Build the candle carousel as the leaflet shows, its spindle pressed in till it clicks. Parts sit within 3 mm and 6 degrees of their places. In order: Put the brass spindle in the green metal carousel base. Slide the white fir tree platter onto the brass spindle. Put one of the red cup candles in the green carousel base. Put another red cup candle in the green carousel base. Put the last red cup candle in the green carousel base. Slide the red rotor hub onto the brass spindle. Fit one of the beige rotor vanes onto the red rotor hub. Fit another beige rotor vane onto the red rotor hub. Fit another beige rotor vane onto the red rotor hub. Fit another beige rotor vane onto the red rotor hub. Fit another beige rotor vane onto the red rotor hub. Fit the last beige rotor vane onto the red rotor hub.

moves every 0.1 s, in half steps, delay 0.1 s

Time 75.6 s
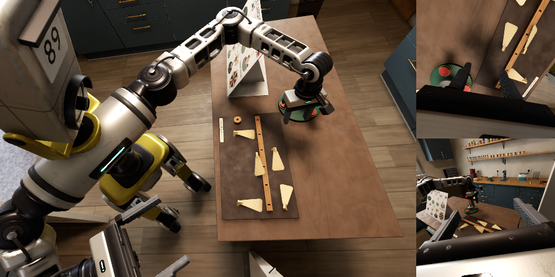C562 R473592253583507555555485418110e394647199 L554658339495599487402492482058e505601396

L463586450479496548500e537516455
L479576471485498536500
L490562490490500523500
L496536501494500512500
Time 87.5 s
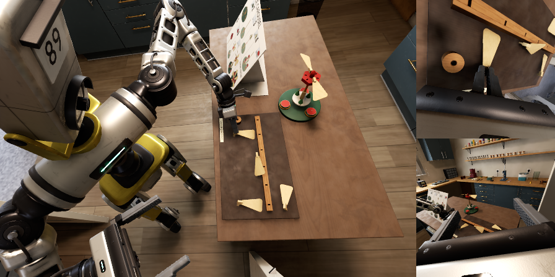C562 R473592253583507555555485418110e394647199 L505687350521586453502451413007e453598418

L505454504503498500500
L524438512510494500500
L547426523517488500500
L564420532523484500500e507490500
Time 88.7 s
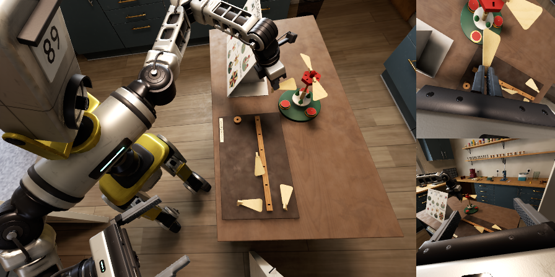C562 R473592253583507555555485418110e394647199 L543639368530595501532491406007e470591415

L591436542514482495500
L595442541510484493500
L599446543507484492500
L602460544506484491500
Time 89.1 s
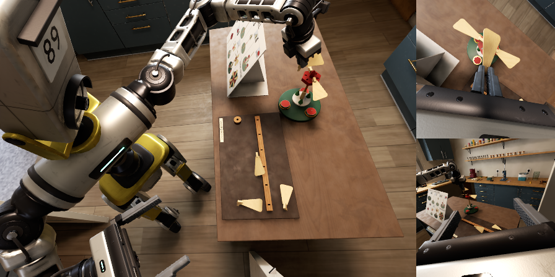C562 R473592253583507555555485418110e394647199 L563625377532594513544497410007e486593410

L597484543507484490500
L567538530511486492500
L535586517512490493500
L512594509508496494500
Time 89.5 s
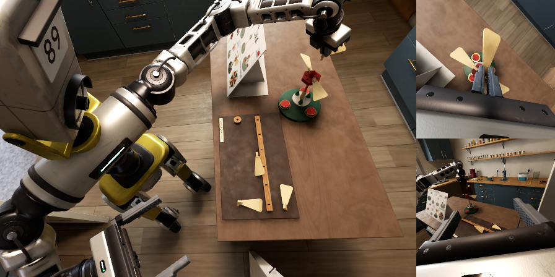C562 R473592253583507555555485418110e394647199 L581628385535591522554500416007e498597402

L502576503503498498500
L500546500
L500520500
hold
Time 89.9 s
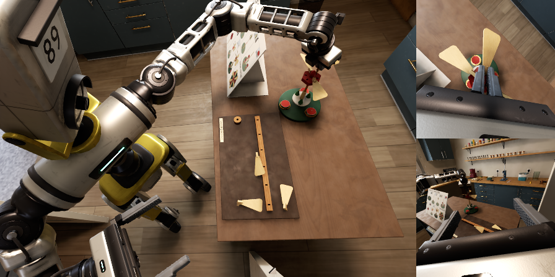C562 R473592253583507555555485418110e394647199 L581641385536590525555501417007e497596403

hold
hold
L502502499500500497500
L500504500
L498506501
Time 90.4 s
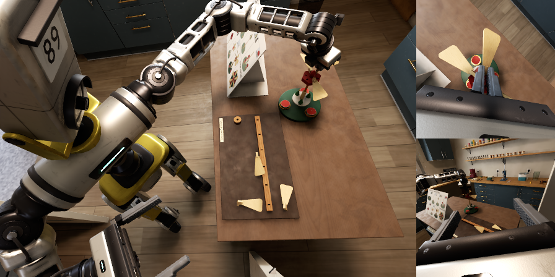C562 R473592253583507555555485418110e394647199 L581642386537590525555501417007e496596403

L500506500
L500508500
L500508500
hold
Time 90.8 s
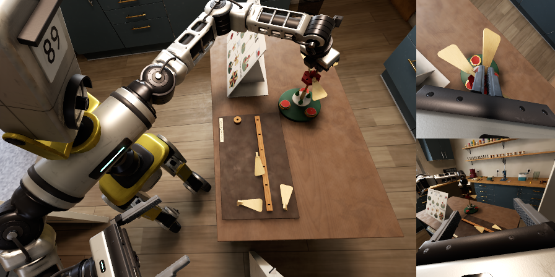C562 R473592253583507555555485418110e394647199 L581643386537589525555501417007e496596403

hold
hold
L500508500
L500516500
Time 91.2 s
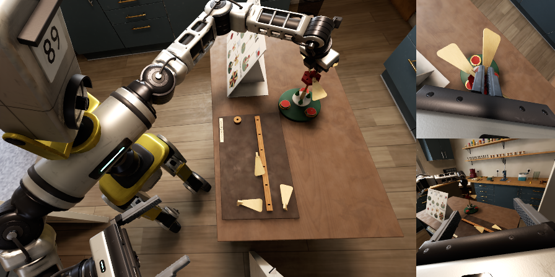C562 R473592253583507555555485418110e394647199 L581644386537589525555501417007e496596403

hold
L500502500499500498500
hold
hold
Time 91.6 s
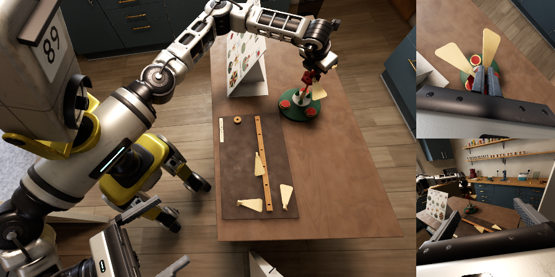C562 R473592253583507555555485418110e394647199 L581646386537589525555500417007e496596404

L501502502500500500510
L501502502500500500504
L500498500
L496486498
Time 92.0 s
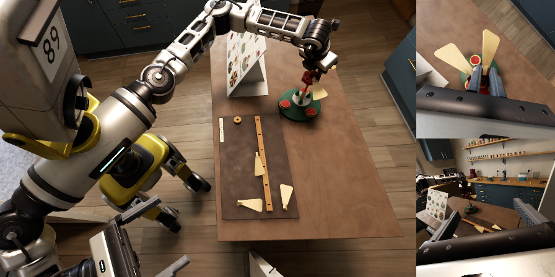C562 R473592253583507555555485418110e394647199 L581646386538589525555500417010e496596404

L495474496500500500540
L494462495500500500540
L491458494500500500533
L493472498
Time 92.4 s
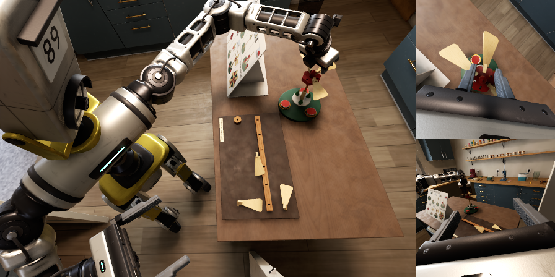C562 R473592253583507555555485418110e394647199 L580641385537589525555500417051e495595404

hold
hold
hold
hold
hold
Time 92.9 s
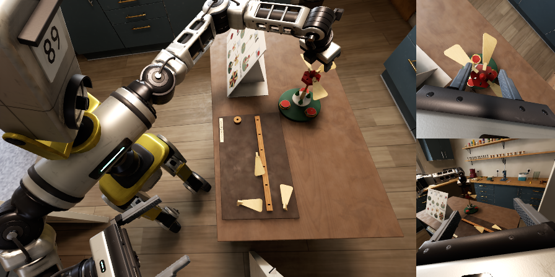C562 R473592253583507555555485418110e394647199 L579637385538589525555500417055e495595404

L484510475498504501500e500506503
L463520447495508504500
L448526427492512506500
L437532415490514507500
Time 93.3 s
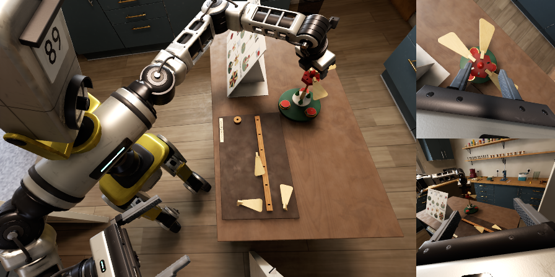C562 R473592253583507555555485418110e394647199 L574640377537590521552499414055e494596405

L434536412490514507500
L435536409489516506503
L435534409488516507500
L435534409488516507500
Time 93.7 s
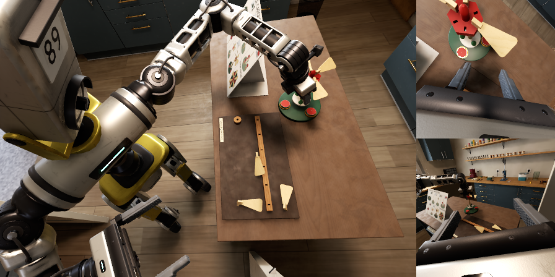C562 R473592253583507555555485418110e394647199 L559648357535593510541494409058e493595406

L435536409488516507500
L435538409486516505500
L435538409485516504500
L435538409485516504500
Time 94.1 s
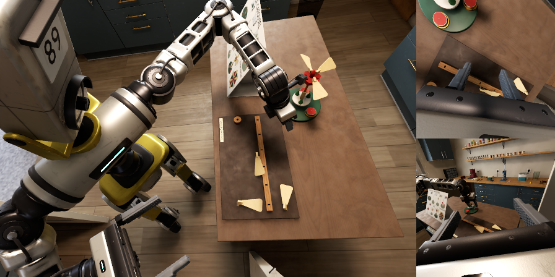C562 R473592253583507555555485418110e394647199 L545656337531595497530487406058e496596404

L436538411484516505500
L436540411482516503500
L436540411481516502500
L436540411481516502500
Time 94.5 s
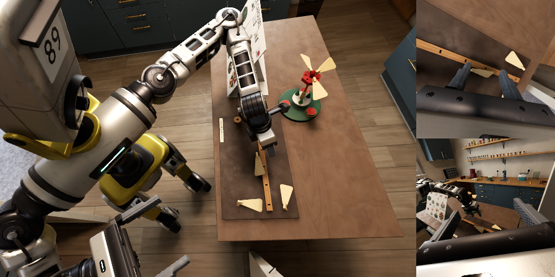C562 R473592253583507555555485418110e394647199 L530665317528594481519475405058e502602398

L436540411481516502500
L436540411480516500500e534546452
L436540411480516500500e533546448
L437538412480516500500
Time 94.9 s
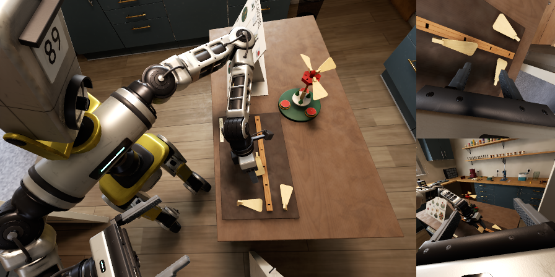C562 R473592253583507555555485418110e394647199 L516674297524590464508462408058e510612389

L446534428483514500500
L459524445486510501500
L477512470493506500500
hold
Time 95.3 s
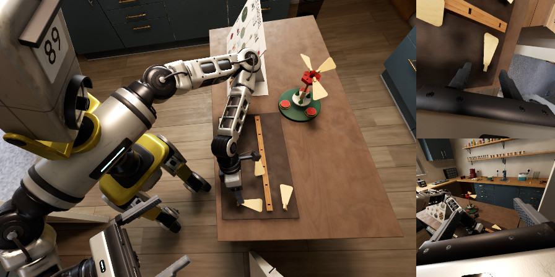C562 R473592253583507555555485418110e394647199 L505680282520585452500451413058e514623378

hold
hold
hold
hold
L500514493500500500463
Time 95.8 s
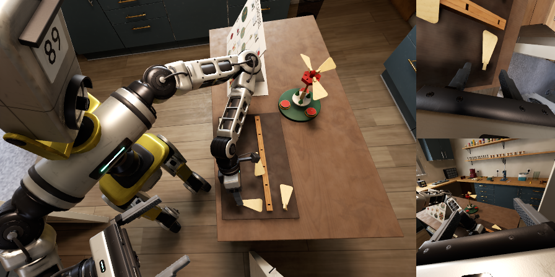C562 R473592253583507555555485418110e394647199 L505680282520585452499451413058e514624377

L501528484500500500461
L500530483
L503524488
L504514492
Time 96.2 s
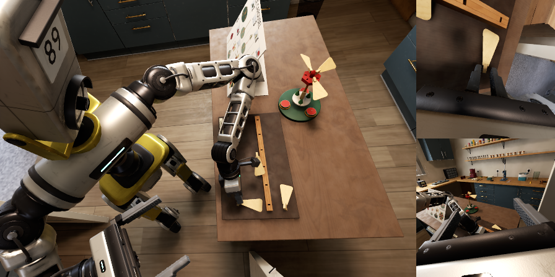C562 R473592253583507555555486418110e394647199 L505685279520585452499451413019e514627374

L502506496
hold
hold
L500500500500500500481
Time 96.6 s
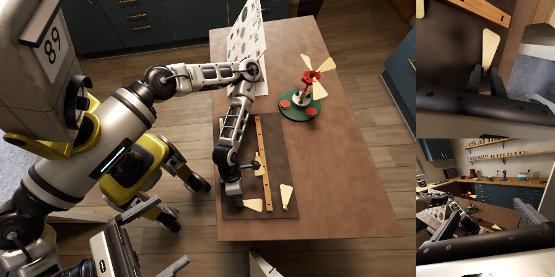C562 R473592253583507555555485418110e394647199 L505687278520585452499451413019e514628373

hold
hold
hold
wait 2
L500472500
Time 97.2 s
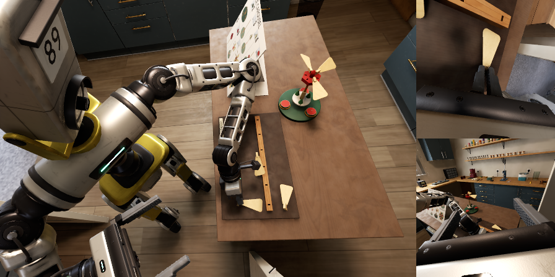C562 R473592253583507555555485418110e394647199 L505687278520585452499451413007e514628373

L505442506504502499500
L525432536513504498500
L547434567521506494500
L559438583522508493500
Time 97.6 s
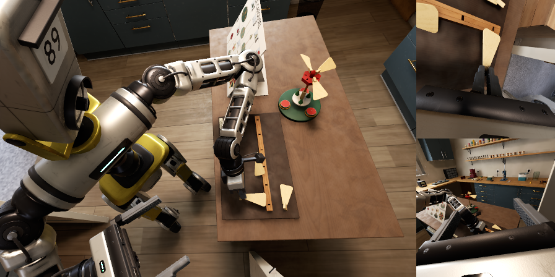C562 R473592253583507555555485418110e394647199 L509675283520588457496457410007e515623375

L562442586524510492500
L563444588525510494500
L566446588525508494500
L566446588524508492500
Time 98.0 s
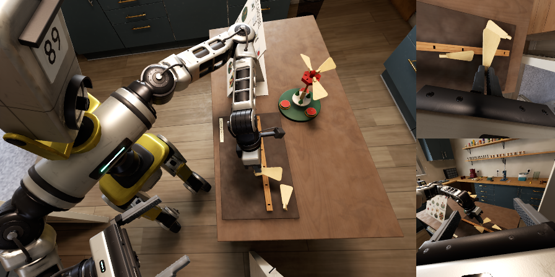C562 R473592253583507555555485418110e394647199 L523662303523593472488474404007e511609389

L566446588521508492500
L567450590520508493500
L567454590517510492500
L567458590514510492500
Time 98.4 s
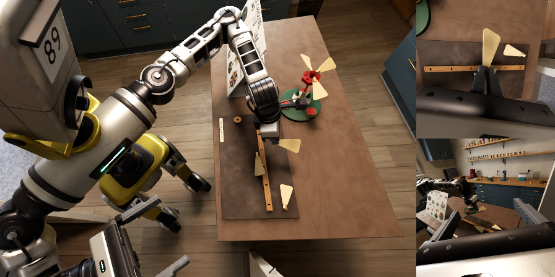C562 R473592253583507555555485418110e394647199 L538650322527595485480490402007e502600398

L568460591511510492500
L571464592508512491500e465490526
L572468591506512491500
L571474592502512493500
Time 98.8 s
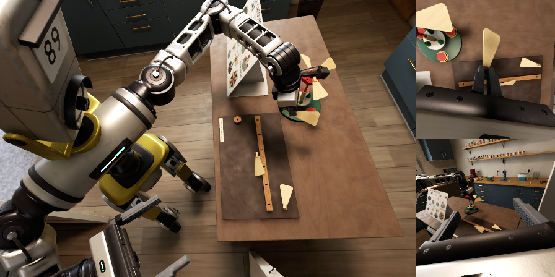C562 R473592253583507555555485418110e394647199 L553642343531594489472499404007e493596405

L571476592500512493500
L571478589497512492500
L571480592497514492500
L572484591497514492500
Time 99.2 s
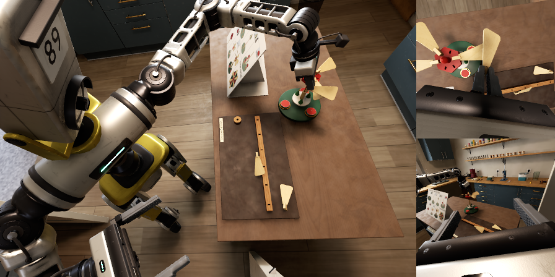C562 R473592253583507555555485418110e394647199 L569636363535593485463499407007e489595408

L568492584497512492500
L546520558498508494500
L523544528499506496500
L509536508
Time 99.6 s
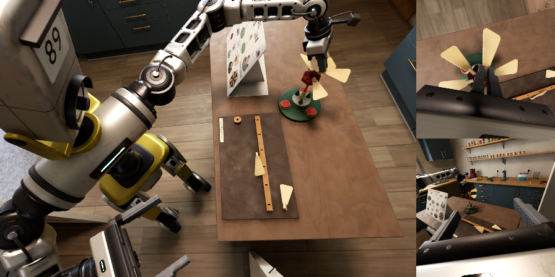C562 R473592253583507555555485418110e394647199 L581638379537591480456498410007e491595407

L500516500
L497506500
hold
hold
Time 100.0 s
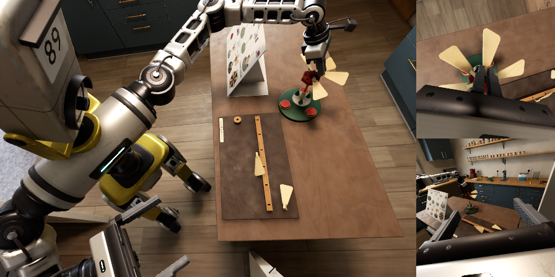C562 R473592253583507555555485418110e394647199 L582642379538590479455499411007e491595407

hold
L500502500497500500500
L500504500
L500504500
L499506498
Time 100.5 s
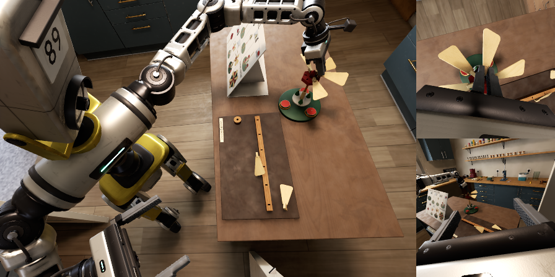C562 R473592253583507555555485418110e394647199 L582642379538590478455498411007e491595407

L499508498
L500508500
hold
hold
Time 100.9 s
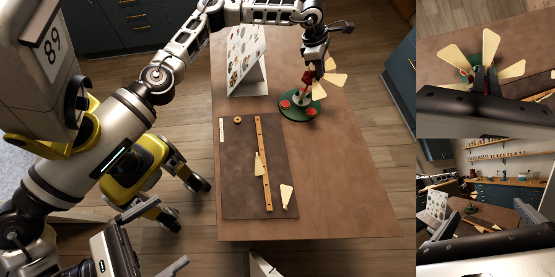C562 R473592253583507555555485418110e394647199 L582644379538590478455498411007e490595407

hold
L500508500
L500516500499498498500
hold
